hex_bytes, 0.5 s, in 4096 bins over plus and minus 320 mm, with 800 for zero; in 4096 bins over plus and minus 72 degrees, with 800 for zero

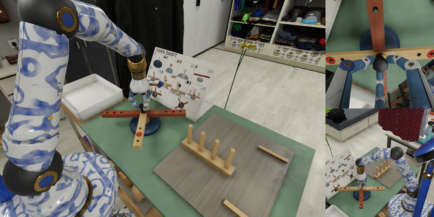R -112 472 614, 0 100 -1, -59 -1 -81, 32, tips 0 -23 147, 21 13 147, -22 13 147. Base. Camera 1419, -2 63 78, 100 4 0

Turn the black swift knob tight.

8018007FC7FD7F8D44E588008527DE7967CD7CC8667C87D1800800800
